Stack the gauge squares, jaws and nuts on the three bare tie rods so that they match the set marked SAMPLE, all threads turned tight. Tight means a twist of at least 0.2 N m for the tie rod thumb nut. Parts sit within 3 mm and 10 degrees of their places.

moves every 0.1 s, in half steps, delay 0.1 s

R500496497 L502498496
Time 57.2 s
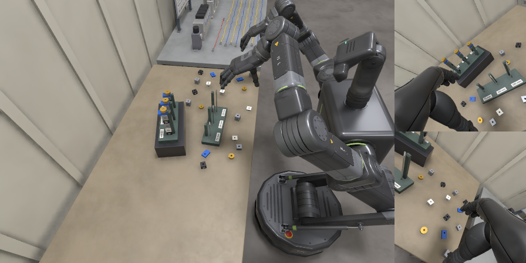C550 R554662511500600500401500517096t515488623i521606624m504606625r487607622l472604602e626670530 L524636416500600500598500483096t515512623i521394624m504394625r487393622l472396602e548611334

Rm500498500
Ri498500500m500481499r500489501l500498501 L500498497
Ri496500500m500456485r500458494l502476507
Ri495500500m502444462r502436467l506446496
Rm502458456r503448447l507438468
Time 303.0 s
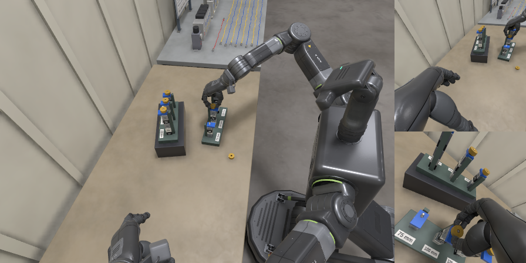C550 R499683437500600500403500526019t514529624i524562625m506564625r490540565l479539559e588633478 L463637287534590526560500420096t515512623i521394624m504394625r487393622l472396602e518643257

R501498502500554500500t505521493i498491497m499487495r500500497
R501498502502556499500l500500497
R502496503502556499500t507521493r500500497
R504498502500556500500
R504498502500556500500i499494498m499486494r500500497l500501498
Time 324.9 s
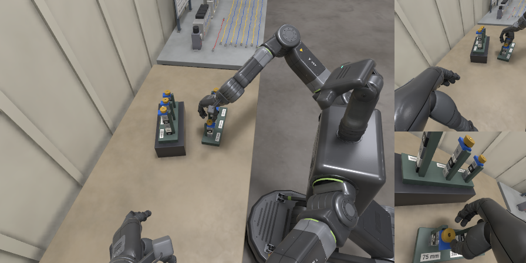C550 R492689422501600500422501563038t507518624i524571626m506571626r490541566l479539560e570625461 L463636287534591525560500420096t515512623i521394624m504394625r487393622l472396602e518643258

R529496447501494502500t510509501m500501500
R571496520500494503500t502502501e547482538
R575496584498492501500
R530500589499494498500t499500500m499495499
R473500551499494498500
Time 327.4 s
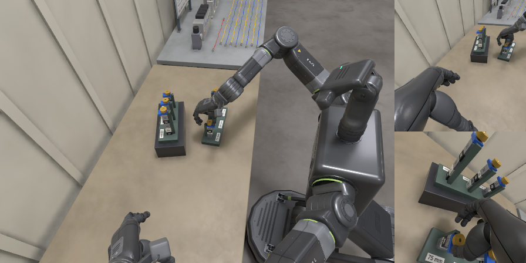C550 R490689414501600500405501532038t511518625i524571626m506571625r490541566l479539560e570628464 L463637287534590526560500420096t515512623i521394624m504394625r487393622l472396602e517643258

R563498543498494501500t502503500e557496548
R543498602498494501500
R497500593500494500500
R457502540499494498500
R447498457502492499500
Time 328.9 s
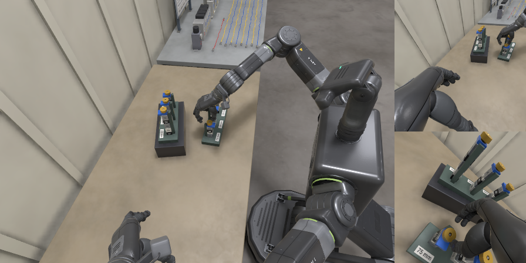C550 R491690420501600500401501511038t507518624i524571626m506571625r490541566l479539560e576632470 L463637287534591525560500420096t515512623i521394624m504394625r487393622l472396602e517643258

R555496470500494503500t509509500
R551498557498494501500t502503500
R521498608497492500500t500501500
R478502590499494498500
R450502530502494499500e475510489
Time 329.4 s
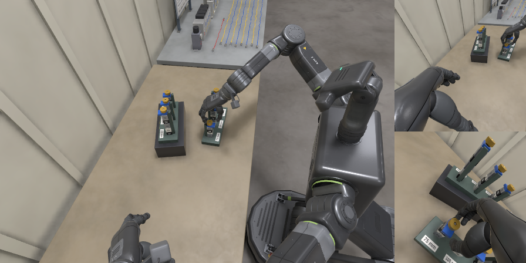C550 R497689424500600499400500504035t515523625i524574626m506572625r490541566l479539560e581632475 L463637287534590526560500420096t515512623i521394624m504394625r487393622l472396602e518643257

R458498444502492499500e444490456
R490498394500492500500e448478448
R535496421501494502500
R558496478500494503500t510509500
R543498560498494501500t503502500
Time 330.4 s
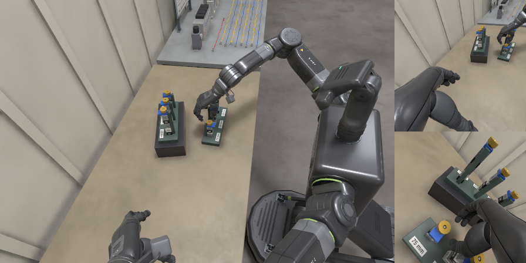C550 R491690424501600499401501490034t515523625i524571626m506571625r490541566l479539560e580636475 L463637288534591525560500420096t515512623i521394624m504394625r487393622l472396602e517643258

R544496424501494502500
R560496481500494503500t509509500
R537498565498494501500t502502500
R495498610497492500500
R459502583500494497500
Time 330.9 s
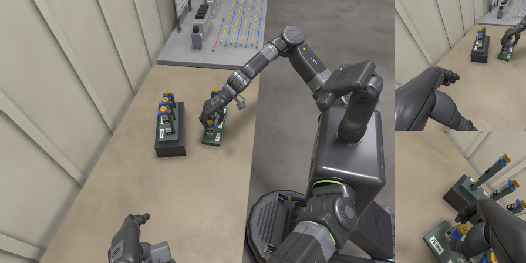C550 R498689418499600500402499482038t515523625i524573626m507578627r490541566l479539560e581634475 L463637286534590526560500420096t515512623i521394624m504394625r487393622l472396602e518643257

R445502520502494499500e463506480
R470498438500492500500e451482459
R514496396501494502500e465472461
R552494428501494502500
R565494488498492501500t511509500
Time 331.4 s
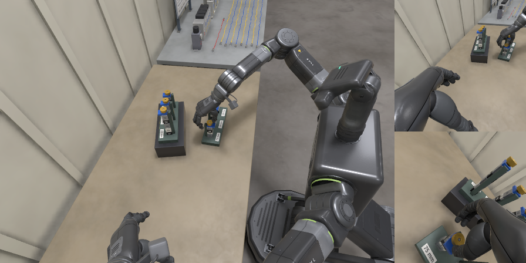C550 R493690412500600500403500476038t511518625i524571626m506571625r490541566l479539560e576635472 L463637287534590525560500420096t515512623i521394624m504394625r487393622l472396602e517643258

R529498568498494501500t503503499
R488500604498494501500t500501500
R474504556m499495499
R484504484500500497500i498494499
R495498459i499496499
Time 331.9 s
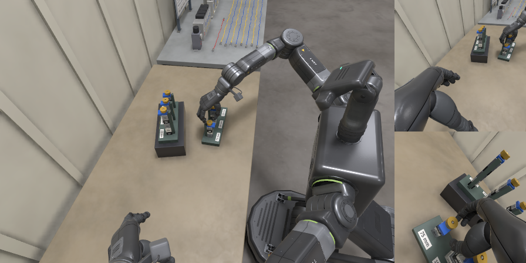C550 R495690422500600499404500471034t515523625i524572626m506571625r490541566l479539560e583639478 L463637287534591525560500420096t515512623i521394624m504394625r487393622l472396602e518643257

Ri500499500
hold
hold
hold
hold
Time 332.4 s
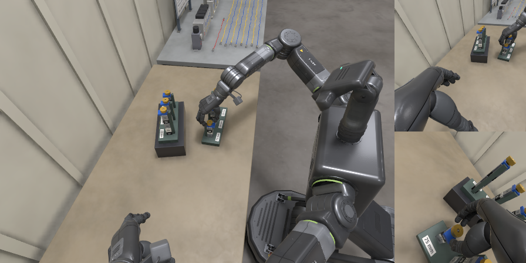C550 R495690418500600500404500471033t515523625i524571626m506571625r490541566l479539560e579638476 L463637287534590526560500420096t515512623i521394624m504394625r487393622l472396602e518643257

R502498499t500507500i500494500m500495500
hold
Ri500493500m500495500
Rt500506500i500493500m500495500
R501498502t500501500i500493500m500495500
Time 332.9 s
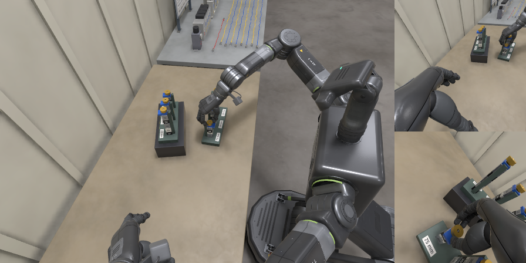C550 R495690418500600500404500471022t515528625i524565626m506566625r490541566l479539560e579638476 L463637287534590526560500420096t515512623i521394624m504394625r487393622l472396602e518643258

R501498502500504500500t500500499i500498499m500495500
R501498502500524500500t501511497i499494498m500497498r500500499l500500499e498476487
R503498500501544502500t502521494i498491497m500494497r500500497l500500497
R503496500501554502500t503528491i498488496m499491495l501500497
R501496502500556500500t504526491r500500497
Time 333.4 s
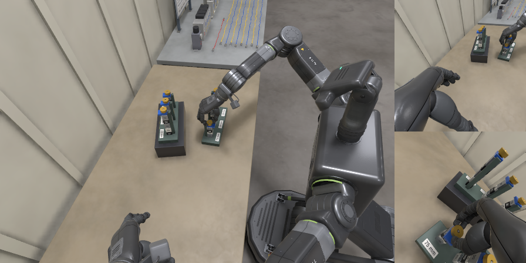C550 R495690418500600500400500492019t513529625i524562626m507564625r490541564l478539558e579633473 L463637287534590526560500420096t515512623i521394624m504394625r487393622l472396602e518643258

R501496502500556500500i498487495m499489495r500500497l501501498
R501496502500556500500t507525491i497488496l501500498
R500496503500556500500t509524492r500500497l500500498
R500496503500556500500t511524491r500500497l500500498e472472451
R500496503501556502500
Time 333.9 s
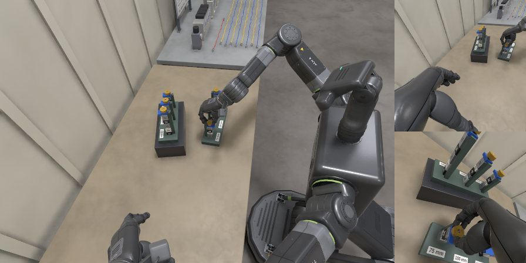C550 R495690418500600499410500543016t510531624i524560625m506563625r490540560l479540555e573626465 L463637287534590526560500420096t515512623i521394624m504394625r487393622l472396602e518643258

R501496502502558499500t512525491r500501497l500501498
R500496503500558500500
R501496504500552500500
R502496503500534500500t513525491m500488495r499501499l500501498
hold
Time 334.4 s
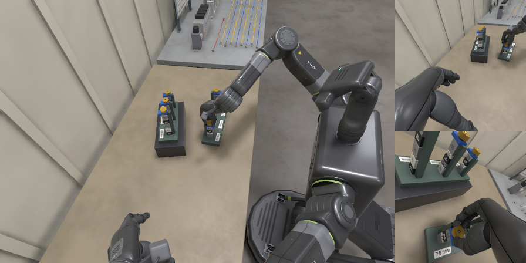C550 R494690418500600500441500580016t510530624i524559625m506564625r490541557l479541552e566622452 L463637287534590526560500420096t515512623i521394624m504394625r487393622l472396602e517643258

hold
Rt511520494i498492497m499491496r500501499
Rt504507499i499497499m500497499r501500500
Rt500499500i500501500m500501500l500500501
Rt500499500m500501500r500499501
Rt501499500i500502500m500502500
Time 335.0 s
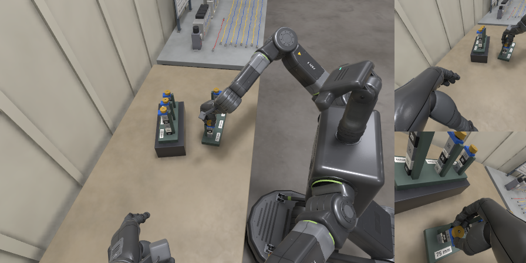C550 R494690418500600500443500582019t509529624i524560625m507565625r490542556l478542551e565622451 L463637287534590526560500420096t515512623i521394624m504394625r487393622l472396602e517643258

Rt501499500i500502500m500503500
Rt502495500i500508500m500506500r500500501l500499501
Rt505494500i500510500r500500502
Rt505495500i499507500m500502500r500499506l501498503
Rt504499500l501498504
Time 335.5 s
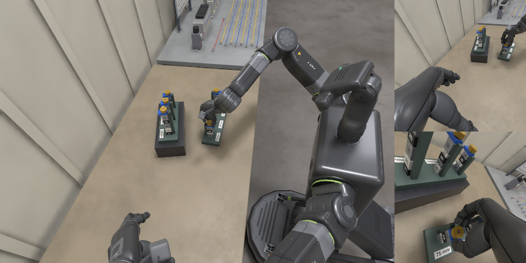C550 R494690418500600500443500582032t512523625i524569625m506571625r490541559l478541553e565622451 L463637287534590526560500420096t515512623i521394624m504394625r487393622l472396602e517643258

R503500500500496500500r500499503l501499505
R504500502500474500500r500500502
R504498502500450500500r500500502l500501503
R504496502500428500500l500500502
R504498502500410500500r500500502e544524569
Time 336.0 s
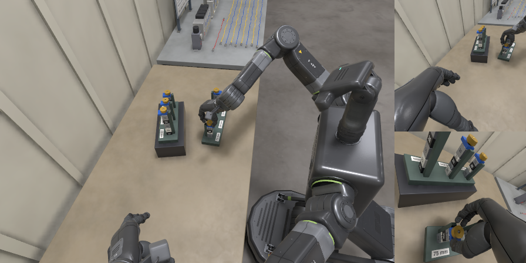C550 R494690418500600500424500564033t515523624i524571625m506570625r490540564l479539559e568623456 L463637287534590526560500420096t515512623i521394624m504394625r487393622l472396602e517643258

R504498502498404501500
R504498502498404501500
R504498502498410501500
R501498502498422501500
R501498502498452501500
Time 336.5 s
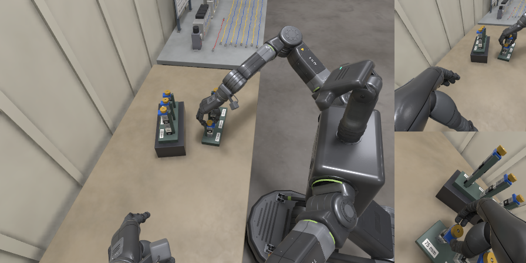C550 R495690418500600500401500484033t515523624i524571625m506570625r490540566l478539559e578633473 L463637287534590526560500420096t515512623i521394624m504394625r487393622l472396602e518643258

hold
hold
hold
hold
hold
R504498502t500506500i500495500m500495500
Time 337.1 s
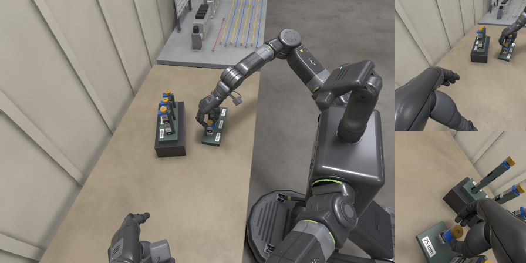C550 R495690418500600500404500471033t515523624i524571625m506570625r490540566l478539559e579637476 L463637287534590526560500420096t515512623i521394624m504394625r487393622l472396602e518643258

hold
R504496502i500495500m500495500
Rt500505500i500494500m500495500
Rt500505500i500495500m500495500
R503498500500504500500t500501500i500499500m500499500
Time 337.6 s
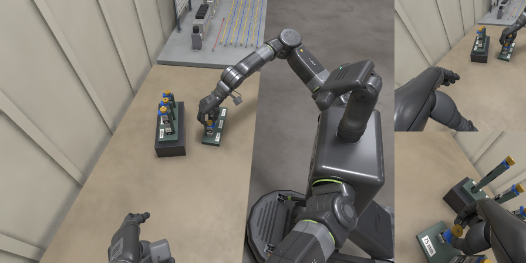C550 R495690418500600500404500471021t515529625i524565626m506564626r490540566l478539559e579637476 L463637287534590526560500420096t515512623i521394624m504394625r487393622l472396602e518643258

R503498500500524500500t501509497i499496498m500496498r500500499l500500499e498476487
R503500500500544500500t502517494i499492497m499493496r500500497l501500497
R503498500500554500500t503522492i498489496m499490495
R503498500500556500500r500500497
R500498500501556502500t506521493i498489497m500490496r500500497l501501497
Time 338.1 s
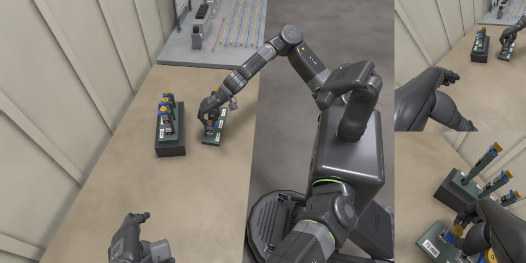C550 R495690418500600500400500503018t512531624i524563625m506563625r490540563l479539557e578631472 L463637287534590526560500420096t515512623i521394624m504394625r487393622l472396602e518643258

R501496502501556502500m500489496
R500496503500556500500t508521493r500500497e473472455
R500498503500552500500t510521493r500500497l500500498
R502496503500534500500
Rt513522493i498493497m499488495r500501498l500500498
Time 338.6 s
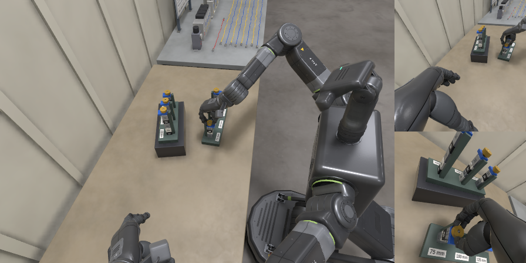C550 R495690418499600500413500549017t508531623i524560625m507564625r490540559l479540553e572624462 L463637286534590526560500420096t515512623i521394624m504394625r487393622l472396602e517643258

hold
Rt515522493r499501498l500501499
Rt511517495i498494498m499491496r500501499
Rt503506499i499497499m500497499r500499500
Rt497500500i500499500m501503501r500499501l500499501
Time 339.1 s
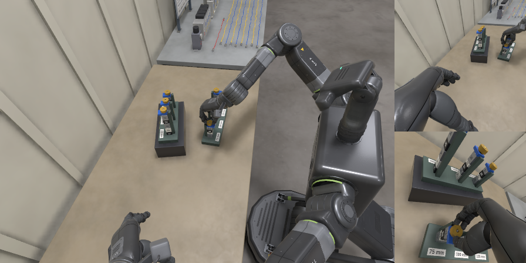C550 R495690419500600500414500551017t511530624i524562625m506561624r490541557l479541552e572624461 L463637287534591525560500420096t515512623i521394624m504394625r487393622l472396602e517643258

Rt497499500m501504501
R502498499t499499500i500501500m500504501
Rt500498499i500502499m500504500
Rt502494500i500506500m500506500r500500501l501500501
Rt505488500i500511500m500510500r500500502l501499502
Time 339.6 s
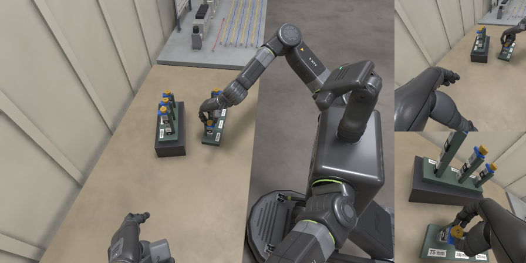C550 R495690418500600500414500552023t508527624i525564625m507567625r490540558l478540553e572624461 L463637287534590526560500420096t515512623i521394624m504394625r487393622l472396602e517643258

Rt505489501i499512501m500510500r500501505l500499505
Rt504493500r500500504
Rt503497500i499505500r500499503l500500503
Rt502499500i500502500r500500502l501500502
R504496502r500500502
R504486502498500501500r500500502
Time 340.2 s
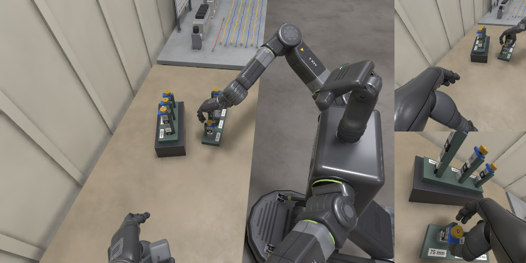C550 R495690418500600500414500551047t514516624i524577625m507578625r490540563l479539558e572624461 L463637287534590526560500420096t515512623i521394624m504394625r487393622l472396602e518643258

R507470507495500503500r500500502l500500501
R518450519492500506500
R532438531489500505500
R542436541487500507500
R548436547486500508500e575498547
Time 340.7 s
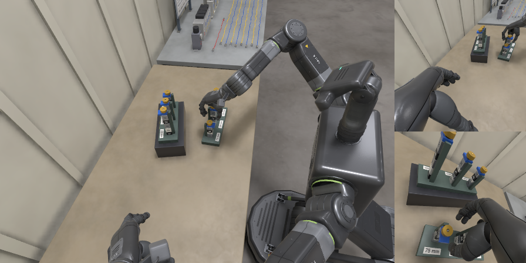C550 R498680422496600494414500552047t515515624i524578625m507578625r490540566l479539559e579622466 L463637287534590526560500420096t515512623i521394624m504394625r487393622l472396602e517643258

R548440549486500508500e579502545
R549442551487500507500
R550444550487500507500
R552444552486500508500
R552446552486500508500
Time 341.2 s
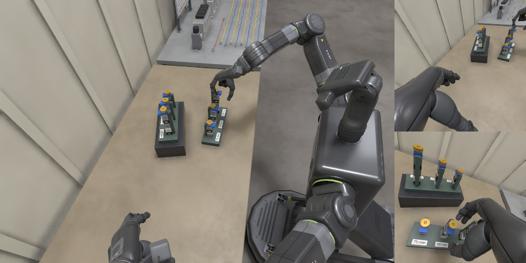C550 R510664434489598482414500552047t515515624i524578625m507578625r490540566l479539559e601624479 L463637287534590526560500420096t515512623i521394624m504394625r487393622l472396602e517643258

R549452548487500507500
R538462539490500507500
R526474526492500506500
R514486512
R505494504
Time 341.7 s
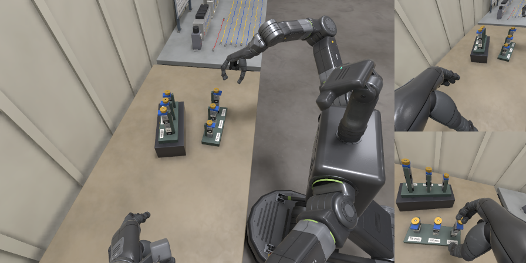C550 R521653445482594471414500552047t515515624i524578625m507578625r490540566l479539559e616632485 L463637287534590526560500420096t515512623i521394624m504394625r487393622l472396602e517643258

hold
R503498500
hold
hold
hold
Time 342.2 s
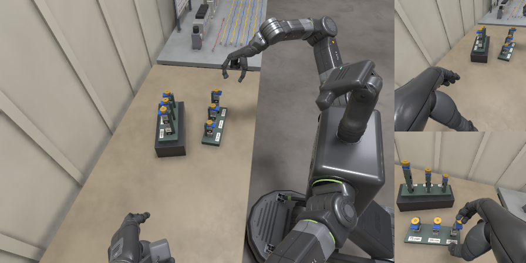C550 R521652445482594471414500552047t515515624i524578625m507578625r490540566l479539559e617632485 L463637287534590526560500420096t515512623i521394624m504394625r487393622l472396602e517643258

hold
hold
hold
hold
hold
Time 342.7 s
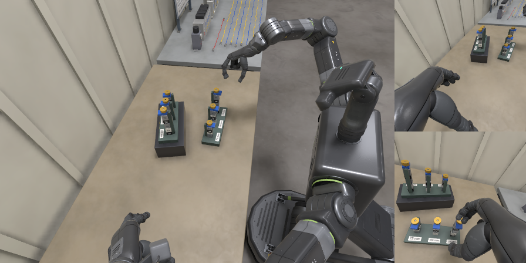C550 R521652445482594471414500552047t515515624i524578625m507578625r490540566l479539559e617632485 L463637287534590526560500420096t515512623i521394624m504394625r487393622l472396602e517643258

done
